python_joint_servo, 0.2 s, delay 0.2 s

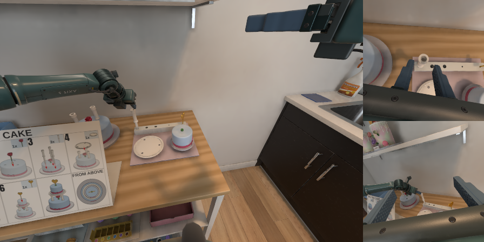R joints 71 56 -23 131 -104 59 33, 421 -130 521, 71 70 -7, 70 -71 -4, 110. L joints 106 44 -114 82 -105 52 50, 660 288 200, 61 3 -80, 6 -100 0, 37. Torso joints 446. Base. Camera 117 6 529, 80 6 -59, 7 -100 0
right.servo_j([1.240, 0.969, -0.401, 2.292, -1.816, 1.022, 0.569])
right.gripper.move(0.110)
left.servo_j([1.846, 0.770, -1.986, 1.431, -1.832, 0.902, 0.870])
left.gripper.move(0.037)
torso.move(0.446)
base.move(0.000, 0.000, 0.000)

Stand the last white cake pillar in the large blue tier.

right.servo_j([1.240, 0.968, -0.402, 2.291, -1.816, 1.021, 0.568])
left.servo_j([1.826, 0.760, -1.986, 1.408, -1.837, 0.884, 0.866])
